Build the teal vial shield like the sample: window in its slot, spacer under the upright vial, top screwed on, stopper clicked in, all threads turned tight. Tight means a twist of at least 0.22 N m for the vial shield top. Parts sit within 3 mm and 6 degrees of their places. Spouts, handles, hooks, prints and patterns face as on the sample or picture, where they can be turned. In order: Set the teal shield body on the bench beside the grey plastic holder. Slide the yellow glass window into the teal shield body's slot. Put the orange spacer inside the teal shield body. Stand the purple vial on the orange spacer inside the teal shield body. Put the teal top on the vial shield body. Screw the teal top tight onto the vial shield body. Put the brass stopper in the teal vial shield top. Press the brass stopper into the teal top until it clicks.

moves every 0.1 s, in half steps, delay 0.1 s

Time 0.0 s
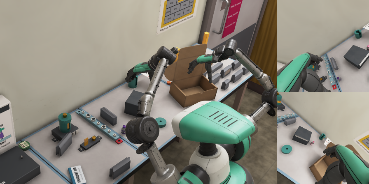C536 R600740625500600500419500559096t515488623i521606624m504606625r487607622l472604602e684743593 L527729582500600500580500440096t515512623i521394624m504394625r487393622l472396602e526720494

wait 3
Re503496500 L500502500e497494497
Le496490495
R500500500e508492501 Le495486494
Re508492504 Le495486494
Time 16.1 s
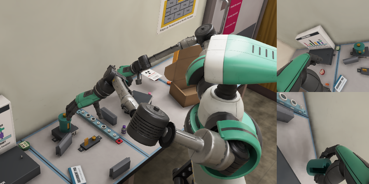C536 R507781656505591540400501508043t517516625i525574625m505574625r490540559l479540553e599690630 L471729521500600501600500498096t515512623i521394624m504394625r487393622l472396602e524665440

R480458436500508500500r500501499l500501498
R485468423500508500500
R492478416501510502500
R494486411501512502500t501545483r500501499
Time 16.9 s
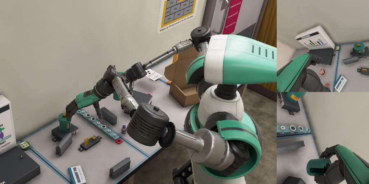C536 R502774626510591539403501523043t516516625i525574625m506574626r490542556l478541551e593694631 L471729521500600501600500498096t515512623i521394624m504394625r487393622l472396602e524665440

R497492409500512500500
R497492409500512500500
R497492409500512500500
R495492413500512500500e436548483
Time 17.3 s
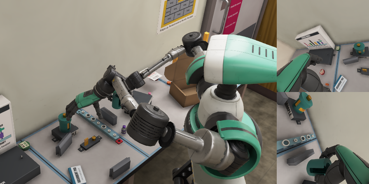C536 R501774608513591538405501531043t516516625i525574625m506575626r490543556l478542551e584702630 L471729521500600501600500498096t515512623i521394624m504394625r487393622l472396602e524665440

R495492410502512499500e429546478
R495492410502512499500e427548472
R495492410500512500500e428546467
R496494412500512500500e428544461
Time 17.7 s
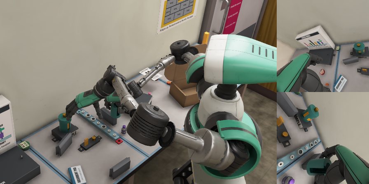C536 R500774588517591537408501540043t516516625i525574625m506575626r490543556l478542551e567715624 L471729521500600501600500498096t515512623i521394624m504394625r487393622l472396602e524665440

R496492412500512500500
R496492412500512500500
R495498416500512500500
R496506420500510500500
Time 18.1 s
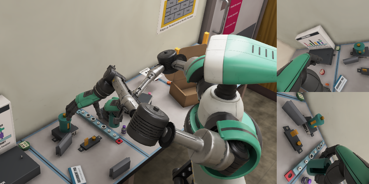C536 R499774573520591536412501547043t516516625i525574625m506575626r490543556l478542551e556722617 L471729521500600501600500498096t515512623i521394624m504394625r487393622l472396602e524665440

R495516429500508500500e447524446
R495522439500508500500e450506453
R494526450500508500500e456498456
R494528453500506500500e462502458
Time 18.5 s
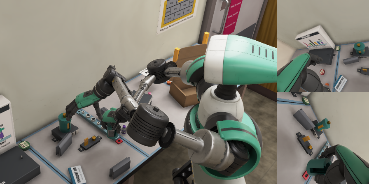C536 R498779558522591534415501552043t516516625i525574625m506575626r490543556l478542551e545727606 L471729520500600501600500498096t515512623i521394624m504394625r487393622l472396602e524665440

R495530454500506500500e468510456
R494530453500506500500e473514455
R497526456500506500500e478514458
R495522460500504500500e482514463
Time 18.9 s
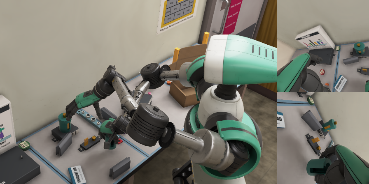C536 R497786549524591534418501557043t516516625i525574625m506575626r490543556l478542551e539729597 L471729521500600501600500498096t515512623i521394624m504394625r487393622l472396602e524665440

R498514473500504500500e488512473
R498502486e495504488
Re499498498
hold
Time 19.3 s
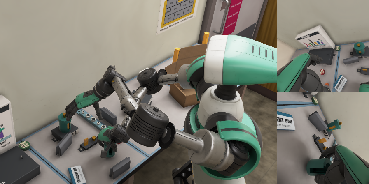C536 R496790543525591533419501559043t516516625i525574625m506575626r490543556l478542551e536731591 L470729520500600501600500498096t515512623i521394624m504394625r487393622l472396602e524665440

hold
hold
hold
R502490499
R503490497
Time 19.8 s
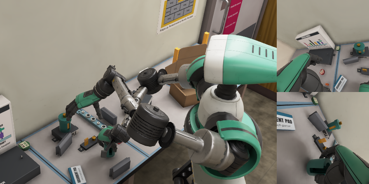C536 R496790544525591533419501559043t516516625i525574625m506575626r490543556l478542551e536731591 L471729520500600501600500498096t515512623i521394624m504394625r487393622l472396602e524665440

hold
hold
R500492497
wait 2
R502502499
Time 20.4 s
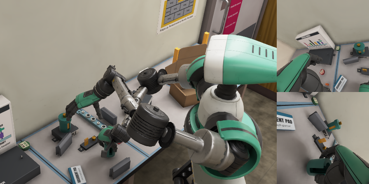C536 R496790543525591533419501559043t516516625i525574625m506575626r490543556l478542551e536731591 L470729520500600501600500498096t515512623i521394624m504394625r487393622l472396602e524665440

R503512500498498501500
R503516500
R503512500
R502508499e499500498
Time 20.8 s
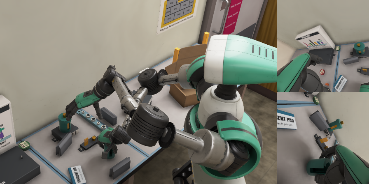C536 R497794544524591532419501558043t516516625i525574625m506575626r490543556l478542551e537733591 L471729520500600501600500498096t515512623i521394624m504394625r487393622l472396602e524665440

R502506499e499498498
Rt504545483i496476493e499498498
hold
hold
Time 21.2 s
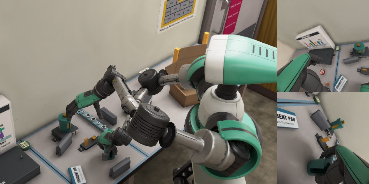C536 R497795543524592533419500558043t514516625i524574625m506575626r490543556l478542551e537732591 L471729520500600501600500498096t515512623i521394624m504394625r487393622l472396602e524665440

hold
hold
Lm500501500
Li498500500m500515500r500508501l500501501
Li496500500m500547485r500538496l502520507
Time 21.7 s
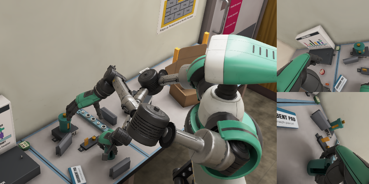C536 R497795543524592533419501558043t514516625i524574625m506574626r490543556l478542551e537733591 L471729520500600501600500498096t515512623i521394624m504394625r487393622l472396602e524665440

Li495500500m501555465r502563471l505552499
Lm502543453r502554450l507563471
Li498500500m502518464r503528451l505543452
Ll502514460
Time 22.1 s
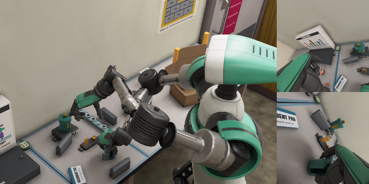C536 R497795543524591533419501558043t514516625i524574625m506574626r490543556l478542551e537733591 L471729520500600501600500498074t515512623i516395624m505451593r489455595l477447601e524665440

Lm501501494l500500484
Lr500499497l501500498
R498506501t502525495i498488498m500487496 Lr500500498l501500498
Rt500501500i500500501m500499500 Lr500500499
R500506500t500499500i500501500m500501500
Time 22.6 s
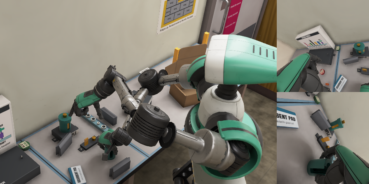C536 R497795544524592533419501558044t514515625i524574625m505574625r490543556l478542551e537733591 L471729520500600501600500498072t515512623i516395624m507456575r490460567l479462562e524665440

Rt501499500i500502500m500502500
Rt501499500i500502500m500502500 Ll500500499
Rt501499500i500503500m500503500
Rt501494500i500508500m500508500r500500503l501498503
